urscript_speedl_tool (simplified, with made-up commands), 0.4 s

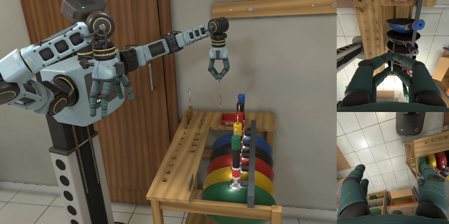R -188 354 889, 0 100 0, 46 0 89, 112, tips 19 -66 131, 19 66 131, -19 66 131, -19 -66 131. L 189 483 1455, -1 100 0, 97 1 -23, 0, tips 19 5 129, 19 -8 130, -19 -8 130, -19 6 130. Base. Camera 847, -3 40 91, 100 8 0

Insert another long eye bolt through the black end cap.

right: speedl(in_tool([0.000, -0.001, 0.000, 0.00, 0.00, 0.00]), a=5)
right: rq_move(0)
right: set_thumb([0.000, 0.000, 0.000])
right: set_index([0.000, 0.000, 0.000])
right: set_middle([0.000, 0.000, 0.000])
right: set_ring([0.000, 0.000, 0.000])
left: speedl(in_tool([-0.023, 0.151, -0.093, 0.00, 0.00, 0.00]), a=5)
left: rq_move(254)
left: set_thumb([0.000, 0.000, 0.000])
left: set_index([0.000, 0.000, 0.000])
left: set_middle([0.000, 0.000, 0.000])
left: set_ring([0.000, 0.000, 0.000])
set_base([0.000, 0.000, 0.000])
